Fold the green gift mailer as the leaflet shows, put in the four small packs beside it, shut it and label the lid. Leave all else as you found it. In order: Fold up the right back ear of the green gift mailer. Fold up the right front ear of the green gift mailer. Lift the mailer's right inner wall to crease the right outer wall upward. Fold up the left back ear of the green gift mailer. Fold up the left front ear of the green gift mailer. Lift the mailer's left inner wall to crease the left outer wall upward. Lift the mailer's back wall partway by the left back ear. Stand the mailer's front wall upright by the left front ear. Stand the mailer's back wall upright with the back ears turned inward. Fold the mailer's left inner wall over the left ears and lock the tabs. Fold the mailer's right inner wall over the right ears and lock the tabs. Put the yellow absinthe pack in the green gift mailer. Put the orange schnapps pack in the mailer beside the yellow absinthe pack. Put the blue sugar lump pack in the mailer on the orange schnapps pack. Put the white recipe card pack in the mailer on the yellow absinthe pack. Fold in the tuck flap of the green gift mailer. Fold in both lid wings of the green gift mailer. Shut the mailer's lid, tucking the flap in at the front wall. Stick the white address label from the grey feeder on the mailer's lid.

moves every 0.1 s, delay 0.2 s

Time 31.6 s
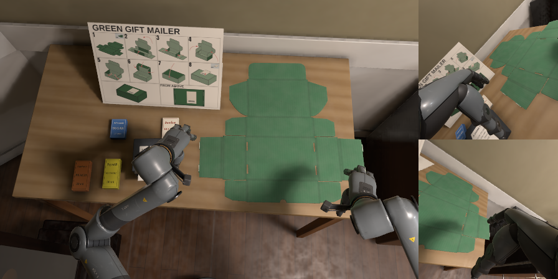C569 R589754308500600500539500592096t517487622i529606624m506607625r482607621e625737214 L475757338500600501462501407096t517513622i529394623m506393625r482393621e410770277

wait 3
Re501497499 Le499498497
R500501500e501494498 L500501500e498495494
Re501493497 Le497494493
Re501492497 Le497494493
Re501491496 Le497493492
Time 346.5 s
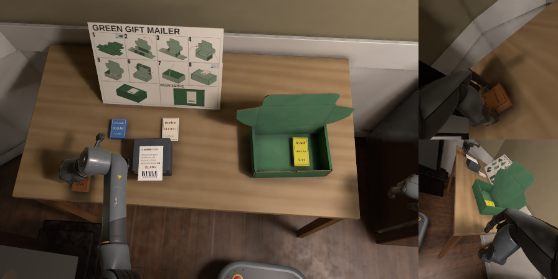C569 R633767305500600499426501567023t517519624i526574625m506544574r487540567e666740206 L387798335500600500600500499029t516487624i526426625m506456571r487459563e439748246

L514440501500508500500e488485493
L528453502500515500500m500500497r500499497
L545472504500525500500
L557489505499531499500
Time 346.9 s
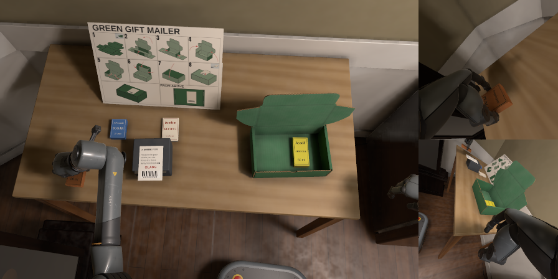C569 R633767305500600499426501567023t517519624i526574625m506544574r487540567e666740206 L390778335500600500600500493029t516487624i526426625m506456567r487459559e434743244

L561497506499533499500m500499498r500499499e499500479
L561499506500534499500
L562500506500535499500
L562501505500534499500
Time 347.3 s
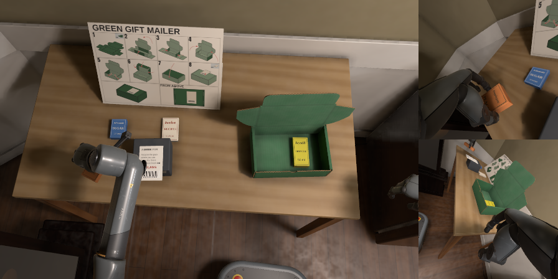C569 R633767305500600499426501567023t517519624i526574625m506544574r487540567e666740206 L412771337499600500589501454029t516487624i526426625m506456565r487458557e433743235

L561501506500534499500e497496494
L561501506500535499500e496494499
L562500506500535499500e496494504
L562500506500534499500
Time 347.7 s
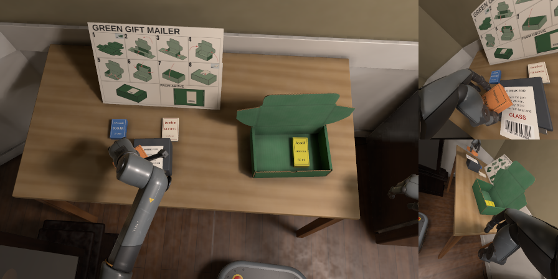C569 R633767305500600499426501567023t517519624i526574625m506544574r487540567e666740206 L438771339499600500555501417030t516487624i526426625m506455564r486458557e433742231

L562500506500534499500
L562500506500534499500
L562500506500534499500
L562500506500535498500
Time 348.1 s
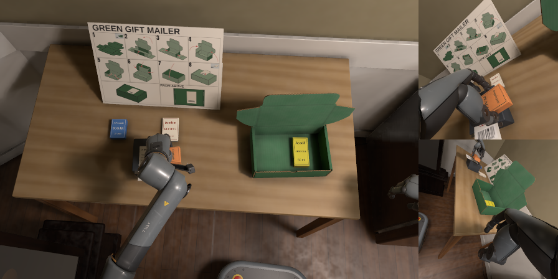C569 R633767305500600499426501567023t517519624i526574625m506544574r487540567e666740206 L464771342499600500508500400030t516487624i526426625m506455564r486458557e431740235

L561500506500535498500
L561500507500534499500
L561500507500534499500t504486498r500499500
L562500506500534499500
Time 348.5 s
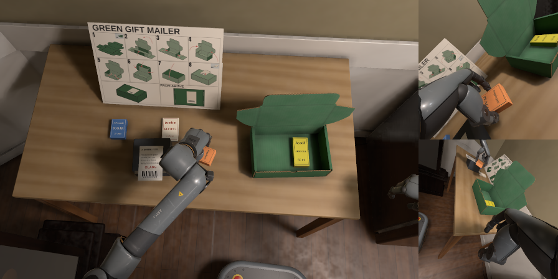C569 R633767305500600499426501567023t517519624i526574625m506544574r487540567e666740206 L490771344499600500458500409030t516487624i526426625m506455564r486458557e432738247

L562499506500534499500
L561499506500534499500
L562500507500534499500
L562500507500534499500
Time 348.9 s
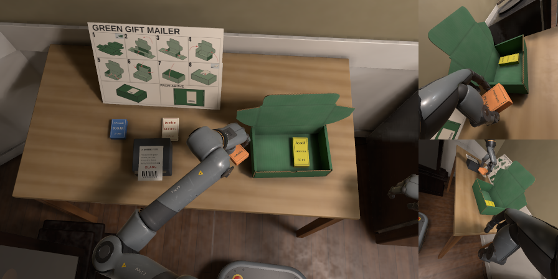C569 R633767305500600499426501567023t517519624i526574625m506544574r487540567e666740206 L516772347499600500420499440030t517487624i526426625m506455564r486457556e439739267

L562499506500534498500
L548499504501526499500
L523499502501513499500
L504499500
